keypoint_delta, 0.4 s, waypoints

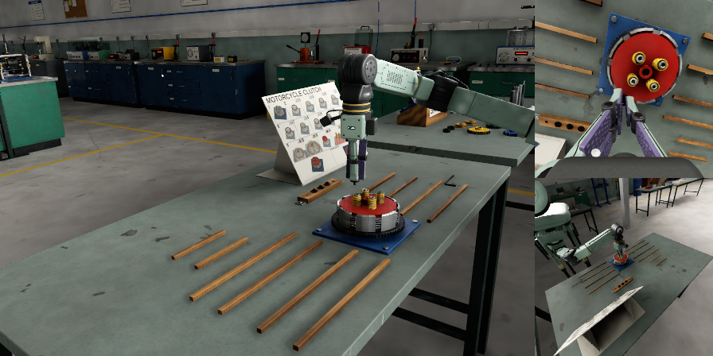R 197 342 1046, 0 100 0, -41 0 -91, 4. Base. Camera 468, -1 31 95, 100 4 0

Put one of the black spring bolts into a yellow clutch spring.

R518489473492499497511499501
